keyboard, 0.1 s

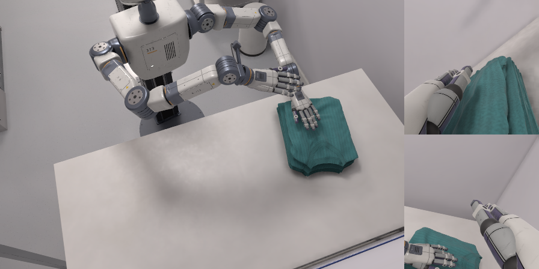R 215 950 689, 33 92 20, 94 -31 -14, 30, tips 55 104 74, 27 144 97, 5 154 102, -18 145 97, -40 123 85. L 391 1266 723, 15 89 -42, -29 45 84, 29, tips 55 -104 75, 26 -143 97, 5 -153 102, -17 -140 103, -40 -123 85. Base. Camera 1333, -3 89 46, 100 4 0

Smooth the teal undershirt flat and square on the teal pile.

R> x1 L> d9 s8
